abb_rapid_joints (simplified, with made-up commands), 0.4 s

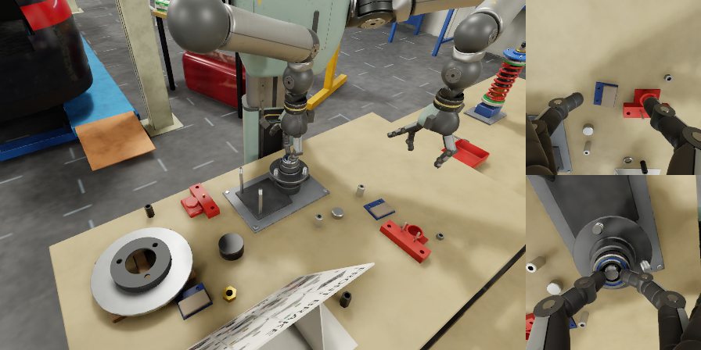R joints 102 3 -107 134 -70 -3 29, 268 -6 145, 0 -1 -100, -98 -18 0, 15, tips 0 -17 145, 23 102 129, 0 15 147, -23 101 131. L joints 128 69 -133 134 -77 4 -6, 372 344 191, 0 2 -100, 91 41 1, 68, tips 0 44 145, 23 -102 129, 0 -42 147, -23 -103 129. Torso joints 798. Base. Camera 968 -192 707, -73 11 -67, 14 99 1
T_ROB_R: MoveAbsJ [101.6,2.8,-107.3,134.4,-70.4,-3.1,29.2], v10, fine, tool0;
T_ROB_R: g_MoveTo 15.1;
T_ROB_R: Set_thumb [0.0,-17.4,144.6];
T_ROB_R: Set_index [23.0,101.8,129.2];
T_ROB_R: Set_middle [0.0,15.4,146.6];
T_ROB_R: Set_ring [-23.0,100.8,130.9];
T_ROB_L: MoveAbsJ [128.4,69.2,-133.2,134.0,-77.3,3.9,-5.8], v10, fine, tool0;
T_ROB_L: g_MoveTo 67.6;
T_ROB_L: Set_thumb [0.0,43.7,144.8];
T_ROB_L: Set_index [23.0,-102.5,129.4];
T_ROB_L: Set_middle [0.0,-41.6,146.9];
T_ROB_L: Set_ring [-23.0,-102.5,129.3];
Set_torso [798.0];
Set_base [0.0,0.0,0.0];

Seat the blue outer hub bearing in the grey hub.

T_ROB_R: MoveAbsJ [100.1,2.0,-110.0,132.8,-69.2,-5.4,27.9], v30, fine, tool0;
T_ROB_R: g_MoveTo 17.1;
T_ROB_R: Set_thumb [0.0,-18.0,144.8];
T_ROB_R: Set_index [23.0,102.1,128.9];
T_ROB_R: Set_middle [0.0,16.1,146.8];
T_ROB_R: Set_ring [-23.0,102.8,129.0];
T_ROB_L: MoveAbsJ [128.5,69.2,-133.1,133.6,-77.4,4.2,-6.2], v10, fine, tool0;
T_ROB_L: g_MoveTo 66.9;
T_ROB_L: Set_thumb [0.0,43.7,145.1];
T_ROB_L: Set_index [23.0,-101.7,129.2];
T_ROB_L: Set_middle [0.0,-41.2,146.9];
T_ROB_L: Set_ring [-23.0,-101.7,129.2];
Set_torso [796.5];
